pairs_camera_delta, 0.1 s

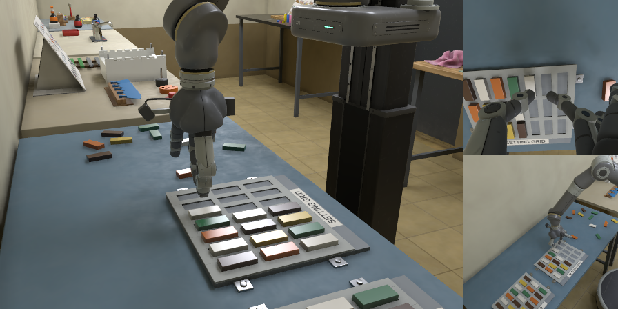R -58 46 833, 0 93 36, -25 -35 90, 22, tips 0 -23 176, 30 124 157, 0 21 178, -30 118 162. Base. Camera 419, 0 -93 -37

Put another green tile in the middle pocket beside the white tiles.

position x=-15 y=-33 z=+32 rotation rx=+0.6 ry=+8.3 rz=+3.3 grip=+1 thumb thumb_x=+0 thumb_y=+0 thumb_z=+0 index index_x=+0 index_y=+0 index_z=+0 middle middle_x=+0 middle_y=-1 middle_z=+0 ring ring_x=+0 ring_y=+6 ring_z=-5 | base forward=+0 left=+0 turn_left=+0.0
